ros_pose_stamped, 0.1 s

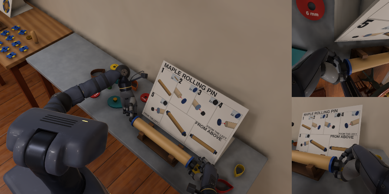R 471 -130 861, 23 71 -66, 94 1 34, 23, tips 15 20 124, 15 73 125, 6 43 74, -10 40 66, -21 39 60. L 469 224 857, -66 -72 -22, -30 0 95, 23, tips 15 -20 125, 15 -72 126, 6 -43 74, -10 -40 66, -22 -39 60. Base. Camera 20 -274 1795, 48 44 -76, 68 -73 0
right_pose: {position: {x: 0.4711, y: -0.1300, z: 0.8605}, orientation: {x: -0.593, y: -0.692, z: -0.380, w: 0.157}}
right_gripper: {position: 0.0231}
right_thumb: {thumb_x: 0.0148, thumb_y: 0.0199, thumb_z: 0.1244}
right_index: {index_x: 0.0149, index_y: 0.0729, index_z: 0.1254}
right_middle: {middle_x: 0.0060, middle_y: 0.0432, middle_z: 0.0740}
right_ring: {ring_x: -0.0098, ring_y: 0.0401, ring_z: 0.0660}
right_little: {little_x: -0.0214, little_y: 0.0387, little_z: 0.0598}
left_pose: {position: {x: 0.4690, y: 0.2235, z: 0.8567}, orientation: {x: 0.690, y: -0.364, z: -0.163, w: 0.605}}
left_gripper: {position: 0.0226}
left_thumb: {thumb_x: 0.0150, thumb_y: -0.0203, thumb_z: 0.1245}
left_index: {index_x: 0.0151, index_y: -0.0723, index_z: 0.1259}
left_middle: {middle_x: 0.0065, middle_y: -0.0435, middle_z: 0.0739}
left_ring: {ring_x: -0.0102, ring_y: -0.0404, ring_z: 0.0658}
left_little: {little_x: -0.0217, little_y: -0.0388, little_z: 0.0597}
base: {forward: 0.0000, left: 0.0000, turn_left: 0.000}

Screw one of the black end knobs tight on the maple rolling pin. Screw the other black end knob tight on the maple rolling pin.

right_pose: {position: {x: 0.4718, y: -0.1294, z: 0.8608}, orientation: {x: -0.596, y: -0.691, z: -0.376, w: 0.163}}
right_gripper: {position: 0.0050}
right_thumb: {thumb_x: 0.0148, thumb_y: 0.0229, thumb_z: 0.1244}
right_index: {index_x: 0.0149, index_y: 0.0709, index_z: 0.1254}
right_middle: {middle_x: 0.0057, middle_y: 0.0431, middle_z: 0.0739}
right_ring: {ring_x: -0.0099, ring_y: 0.0400, ring_z: 0.0655}
right_little: {little_x: -0.0212, little_y: 0.0386, little_z: 0.0599}
left_pose: {position: {x: 0.4684, y: 0.2242, z: 0.8564}, orientation: {x: 0.693, y: -0.369, z: -0.158, w: 0.599}}
left_gripper: {position: 0.0052}
left_thumb: {thumb_x: 0.0160, thumb_y: -0.0273, thumb_z: 0.1235}
left_index: {index_x: 0.0161, index_y: -0.0653, index_z: 0.1239}
left_middle: {middle_x: 0.0065, middle_y: -0.0435, middle_z: 0.0740}
left_little: {little_x: -0.0207, little_y: -0.0388, little_z: 0.0587}
base: {forward: 0.0000, left: 0.0000, turn_left: 0.001}
